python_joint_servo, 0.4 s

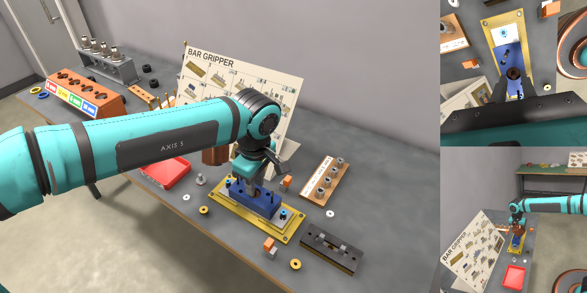R joints 34 -2 106 0 75 -107, 534 -322 93, 0 0 -100, -95 30 0, 28. Camera 90 -457 666, 66 32 -68, 37 -93 -9
arm.servo_j([0.596, -0.027, 1.859, -0.005, 1.308, -1.860])
arm.gripper.move(0.028)

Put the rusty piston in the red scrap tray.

arm.servo_j([0.594, -0.024, 1.881, 0.000, 1.283, -1.860])
